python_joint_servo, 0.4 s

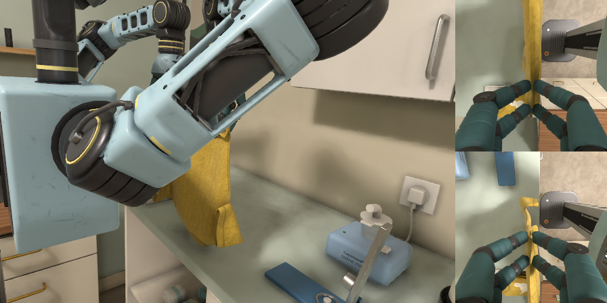R joints 147 41 -104 116 -42 95 72, 313 -113 1193, 1 0 -100, -100 1 -1, 1, tips 19 -10 129, 19 7 129, -19 7 129, -19 -9 130. L joints 139 38 -95 114 135 -97 78, 312 93 1194, 0 0 -100, -100 0 0, 0, tips 19 9 129, 19 -7 129, -19 -8 129, -19 8 129. Torso joints 694. Base. Camera -47 -575 1288, 62 74 -25, 78 -63 8
right.servo_j([2.567, 0.712, -1.810, 2.025, -0.727, 1.650, 1.261])
right.gripper.move(0.001)
right.move_thumb(0.019, -0.010, 0.129)
right.move_index(0.019, 0.007, 0.129)
right.move_middle(-0.019, 0.007, 0.129)
right.move_ring(-0.019, -0.009, 0.130)
left.servo_j([2.426, 0.661, -1.656, 1.993, 2.365, -1.691, 1.357])
left.gripper.move(0.000)
left.move_thumb(0.019, 0.009, 0.129)
left.move_index(0.019, -0.007, 0.129)
left.move_middle(-0.019, -0.008, 0.129)
left.move_ring(-0.019, 0.008, 0.129)
torso.move(0.694)
base.move(0.000, 0.000, 0.000)

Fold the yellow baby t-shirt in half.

right.servo_j([2.621, 0.725, -1.755, 2.041, -0.646, 1.697, 1.307])
right.gripper.move(0.000)
right.move_thumb(0.019, 0.012, 0.116)
right.move_index(0.019, -0.025, 0.106)
right.move_middle(-0.019, -0.025, 0.106)
right.move_ring(-0.019, 0.024, 0.107)
left.servo_j([2.474, 0.668, -1.600, 2.010, 2.446, -1.729, 1.408])
left.move_thumb(0.019, -0.013, 0.116)
left.move_index(0.019, 0.024, 0.107)
left.move_middle(-0.019, 0.024, 0.106)
left.move_ring(-0.019, -0.023, 0.107)
